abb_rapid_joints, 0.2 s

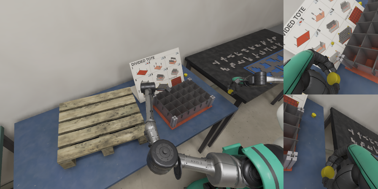R joints 116 49 -93 121 -118 87 -96, 524 -123 161, 3 0 -100, 98 -18 3, 22, tips 16 28 124, 23 65 125, 6 65 125, -10 42 56, -22 42 51. L joints 131 73 -114 88 102 -54 -7, 604 398 160, 3 -1 -100, -95 32 -3, 22, tips 16 -26 124, 24 -63 125, 6 -63 125, -10 -43 56, -22 -42 51. Torso joints 165. Base. Camera -6 607 858, 67 -17 -72, -25 -97 -1
T_ROB_R: MoveAbsJ [115.9,48.6,-92.8,120.9,-117.7,86.5,-96.5], vmax, fine, tool0;
T_ROB_R: g_MoveTo 21.8;
T_ROB_R: Set_thumb [15.6,28.1,124.4];
T_ROB_R: Set_index [23.5,65.2,125.1];
T_ROB_R: Set_middle [5.6,64.5,125.2];
T_ROB_R: Set_ring [-9.9,42.4,56.0];
T_ROB_R: Set_little [-21.9,41.8,51.0];
T_ROB_L: MoveAbsJ [130.8,73.3,-114.5,87.9,101.7,-53.8,-6.8], vmax, fine, tool0;
T_ROB_L: g_MoveTo 21.7;
T_ROB_L: Set_thumb [15.8,-26.4,123.9];
T_ROB_L: Set_index [23.9,-62.6,125.4];
T_ROB_L: Set_middle [5.6,-63.5,125.2];
T_ROB_L: Set_ring [-10.1,-43.3,55.6];
T_ROB_L: Set_little [-22.1,-41.9,50.9];
Set_torso [164.5];
Set_base [0.0,0.0,0.0];

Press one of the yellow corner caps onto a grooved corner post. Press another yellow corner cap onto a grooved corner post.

T_ROB_R: MoveAbsJ [115.5,36.0,-92.7,112.5,-117.6,94.2,-85.1], vmax, fine, tool0;
T_ROB_R: g_MoveTo 6.8;
T_ROB_R: Set_thumb [16.7,48.4,118.1];
T_ROB_R: Set_index [22.0,55.3,122.2];
T_ROB_R: Set_middle [5.4,54.3,121.3];
T_ROB_R: Set_ring [-10.6,42.2,56.4];
T_ROB_R: Set_little [-21.3,41.0,51.2];
T_ROB_L: MoveAbsJ [133.9,76.4,-115.5,97.4,89.5,-55.7,12.6], vmax, fine, tool0;
T_ROB_L: g_MoveTo 6.8;
T_ROB_L: Set_thumb [17.4,-46.3,117.9];
T_ROB_L: Set_index [22.1,-52.3,121.7];
T_ROB_L: Set_middle [5.7,-54.2,121.0];
T_ROB_L: Set_ring [-10.4,-42.7,55.7];
T_ROB_L: Set_little [-21.6,-41.5,51.0];
Set_base [0.1,-0.1,0.0];
